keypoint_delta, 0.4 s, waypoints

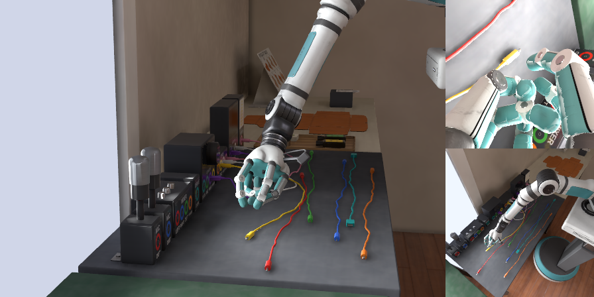R 69 457 1483, -30 72 -63, -95 -21 21, 20, tips 0 11 128, 25 -8 147, 16 21 147, 14 -10 109, 21 8 85. Base. Camera 519, 0 21 98, 100 0 0

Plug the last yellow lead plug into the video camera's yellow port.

R490531487523503496494496497t500517475i500500500m500500500r499492485l499499508
